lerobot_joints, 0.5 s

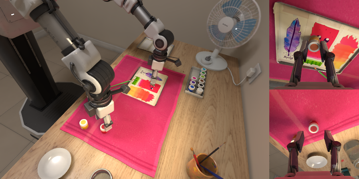R joints 117 -3 78 2 -39 116, 646 -225 832, 0 0 -100, 91 -42 0, 48. L joints 97 -11 37 2 -60 -155, 726 122 796, 0 0 -100, 25 -97 0, 28. Torso joints 620. Camera 819 -437 1301, -22 64 -74, 91 41 9
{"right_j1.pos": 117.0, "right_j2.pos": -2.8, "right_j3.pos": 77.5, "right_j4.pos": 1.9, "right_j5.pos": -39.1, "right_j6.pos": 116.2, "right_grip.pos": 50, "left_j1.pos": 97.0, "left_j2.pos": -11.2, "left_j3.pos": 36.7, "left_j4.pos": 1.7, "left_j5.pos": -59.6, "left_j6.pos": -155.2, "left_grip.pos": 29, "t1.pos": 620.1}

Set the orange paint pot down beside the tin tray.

{"right_j1.pos": 113.9, "right_j2.pos": -2.8, "right_j3.pos": 76.4, "right_j4.pos": 1.7, "right_j5.pos": -37.1, "right_j6.pos": 116.3, "right_grip.pos": 50, "left_j1.pos": 99.9, "left_j2.pos": -11.3, "left_j3.pos": 39.7, "left_j4.pos": 2.4, "left_j5.pos": -59.6, "left_j6.pos": -155.5, "left_grip.pos": 50, "t1.pos": 620.2}
